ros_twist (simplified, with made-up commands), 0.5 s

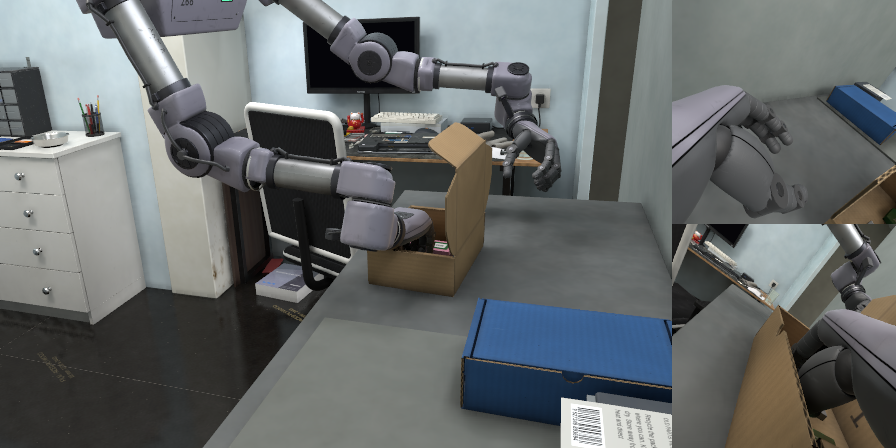R 470 -5 861, 4 48 -87, 7 87 49, 0, tips 15 43 124, 21 55 127, 5 50 125, -11 51 122, -29 52 109. L 643 186 975, -21 -79 -58, -97 26 0, 44, tips 15 -18 124, 23 -76 126, 5 -76 125, -13 -77 122, -35 -78 109. Base. Camera 799 -972 1297, -41 84 -34, 90 42 -5

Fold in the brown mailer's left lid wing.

right_twist: {linear: {x: 0.000, y: 0.000, z: 0.000}, angular: {x: 0.00, y: 0.00, z: 0.00}}
right_gripper: {position: 0.000}
right_thumb: {thumb_x: 0.000, thumb_y: 0.000, thumb_z: 0.000}
right_index: {index_x: 0.000, index_y: 0.000, index_z: 0.000}
right_middle: {middle_x: 0.000, middle_y: 0.000, middle_z: 0.000}
right_ring: {ring_x: 0.000, ring_y: 0.000, ring_z: 0.000}
right_little: {little_x: 0.000, little_y: 0.000, little_z: 0.000}
left_twist: {linear: {x: -0.008, y: -0.054, z: -0.010}, angular: {x: 0.00, y: 0.00, z: 0.00}}
left_gripper: {position: 0.045}
left_thumb: {thumb_x: 0.000, thumb_y: 0.000, thumb_z: 0.000}
left_index: {index_x: 0.000, index_y: 0.000, index_z: 0.000}
left_middle: {middle_x: 0.000, middle_y: 0.000, middle_z: 0.000}
left_ring: {ring_x: 0.000, ring_y: 0.000, ring_z: 0.000}
left_little: {little_x: 0.000, little_y: 0.000, little_z: 0.000}
cmd_vel: {linear: {x: 0.000, y: 0.000}, angular: {z: 0.000}}
